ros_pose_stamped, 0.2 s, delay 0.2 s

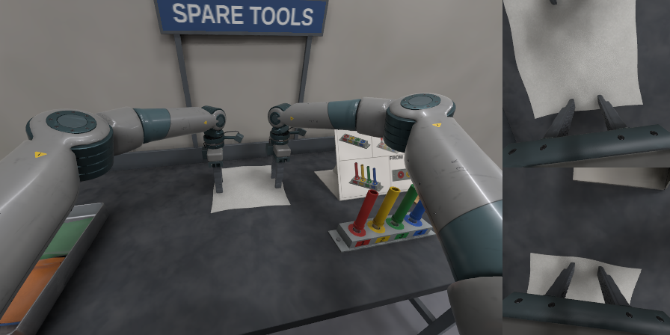R 720 -238 14, 0 0 -100, -100 7 0, 56. L 736 -14 14, 0 0 -100, -100 7 0, 56. Base. Head -11 32. Camera 143 -19 449, 83 -17 -53, -20 -98 0
right_pose: {position: {x: 0.7201, y: -0.2380, z: 0.0136}, orientation: {x: 0.682, y: -0.732, z: -0.001, w: 0.002}}
right_gripper: {position: 0.0556}
left_pose: {position: {x: 0.7357, y: -0.0142, z: 0.0136}, orientation: {x: 0.683, y: -0.730, z: 0.001, w: 0.001}}
left_gripper: {position: 0.0559}
base: {forward: 0.0000, left: 0.0000, turn_left: 0.000}
head: {pan: -0.201, tilt: 0.550}

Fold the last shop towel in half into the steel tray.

right_pose: {position: {x: 0.7193, y: -0.2385, z: 0.0103}, orientation: {x: 0.682, y: -0.732, z: -0.002, w: 0.002}}
right_gripper: {position: 0.0496}
left_pose: {position: {x: 0.7361, y: -0.0141, z: 0.0105}, orientation: {x: 0.683, y: -0.730, z: 0.000, w: 0.001}}
left_gripper: {position: 0.0498}
base: {forward: 0.0000, left: 0.0001, turn_left: 0.000}
